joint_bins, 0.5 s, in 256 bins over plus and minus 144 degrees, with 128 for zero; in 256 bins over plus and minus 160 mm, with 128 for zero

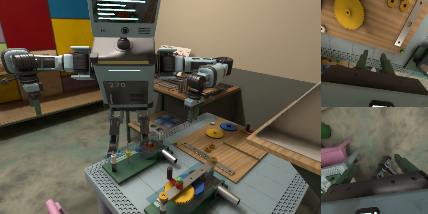R joints 143 81 -100 125 -81 97 -82, 394 -388 932, 1 0 -100, -81 -58 -1, 110. L joints 134 87 -109 139 85 -85 -89, 335 363 830, 0 0 -100, 64 -77 0, 37. Torso joints 338. Base. Camera 1263 96 1308, -91 9 -40, 9 100 2

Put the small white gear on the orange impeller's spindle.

128 128 128 128 128 128 128 255 128 149 126 127 124 127 108 85 128 128 128 128
